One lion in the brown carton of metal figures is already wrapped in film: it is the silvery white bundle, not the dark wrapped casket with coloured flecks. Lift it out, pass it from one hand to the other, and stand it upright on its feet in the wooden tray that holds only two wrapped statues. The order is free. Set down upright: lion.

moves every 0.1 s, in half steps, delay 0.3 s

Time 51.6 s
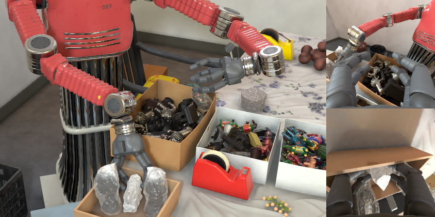C530 R480741564519587455592468477035t519472646i518522646m482530646r482470646e404674639 L524685621404527503502494600051t519534646i518467647m482467647r482534647e555670698

R502450513
R505436525e480466486
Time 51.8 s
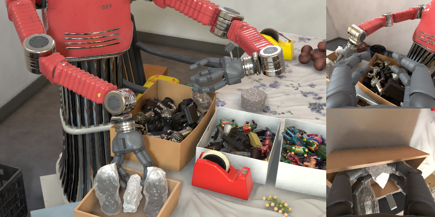C530 R480738565520587456592468478035t519472646i518523646m482530646r482470646e403673638 L524685621404527503502494600051t519534646i518467647m482467647r482534647e555670698

R504424535r500499500e475458483
R502414544i500501500e471458485
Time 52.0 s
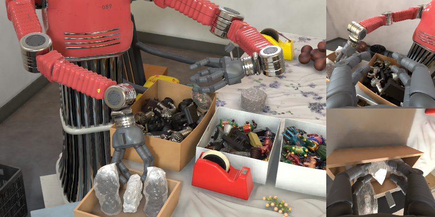C530 R481734566520587456592468478041t519470646i518528646m482530646r482470647e401671637 L524685621404527503502494600051t519534646i518467647m482467647r482534647e555670698

R504416548e478458489
R505424544
